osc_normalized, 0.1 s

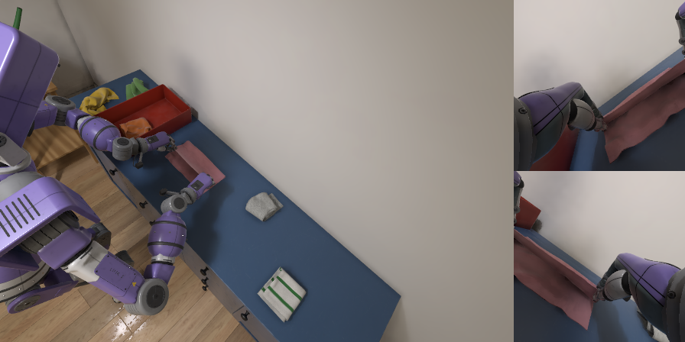R 537 -215 42, 53 6 -85, 84 9 53, 0, tips 14 41 126, 16 54 126, 7 45 63, -10 43 56. L 544 20 44, 53 -9 -85, -83 14 -53, 0, tips 15 -40 126, 17 -53 126, 7 -45 63, -10 -43 56. Base. Camera 180 -614 1000, 49 26 -83, 67 -73 16

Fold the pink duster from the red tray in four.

[-0.014, 0.001, -0.014, 0.003, -0.013, -0.001, 0.99, 0.000, 0.000, 0.000, 0.000, 0.000, 0.000, 0.000, 0.000, 0.000, 0.000, 0.000, 0.000, -0.021, -0.001, -0.013, -0.002, -0.013, 0.000, 1.00, 0.000, 0.000, 0.000, 0.000, 0.000, 0.000, 0.000, 0.000, 0.000, 0.000, 0.000, 0.000, 0.000, 0.000, 0.000]
